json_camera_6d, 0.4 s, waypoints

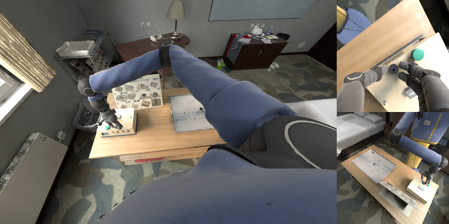R -379 105 823, -1 60 80, -85 -42 31, 28, tips 0 -26 177, 15 25 178, -15 25 178. Base. Head -26 53. Camera 1645, 0 -60 -80
{"arm": {"position": [-0.379, 0.105, 0.823], "rotation": [-0.526, 0.679, -0.513, -0.851, -0.424, 0.311], "gripper": 0.028, "thumb": [0.000, -0.026, 0.177], "index": [0.015, 0.025, 0.178], "middle": [-0.015, 0.025, 0.178]}, "base": [0.000, 0.000, 0.000], "head": [-0.446, 0.920]}

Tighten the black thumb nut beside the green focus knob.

{"arm": {"position": [-0.380, 0.102, 0.822], "rotation": [0.196, 0.782, -0.592, -0.981, 0.154, -0.121], "gripper": 0.029, "thumb": [0.000, -0.026, 0.177], "index": [0.015, 0.025, 0.178], "middle": [-0.015, 0.025, 0.178]}, "base": [0.000, 0.000, 0.000], "head": [-0.445, 0.920]}
